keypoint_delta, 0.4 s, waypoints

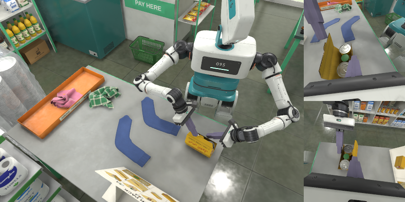R 191 993 604, 44 84 -32, -59 0 -81, 0. L 287 1080 640, -58 70 42, 59 0 81, 0. Base. Camera 1172, -3 76 65, 100 4 0

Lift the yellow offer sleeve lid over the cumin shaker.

R500501499504500506499500499 L504498497500501500500501500 B500500500
